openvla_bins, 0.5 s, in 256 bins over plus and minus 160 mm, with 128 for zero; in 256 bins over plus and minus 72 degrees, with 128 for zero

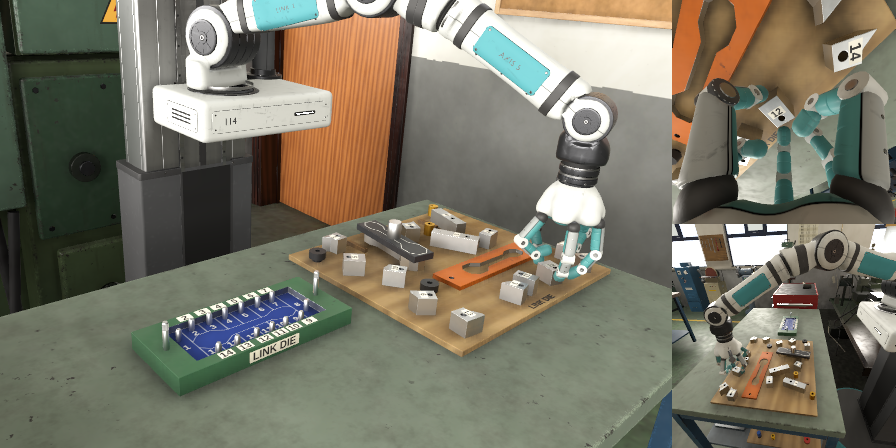R 370 72 1014, -6 93 37, 43 36 -83, 40, tips 0 -43 147, 26 -8 108, 12 16 146, -12 16 147, -25 -9 108. Base. Camera 457, 6 -93 -36

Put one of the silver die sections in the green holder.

127 132 129 128 128 128 64 128 128 128 128 128 128 128 128 128 128 128 128 128 128 128 128 128 128
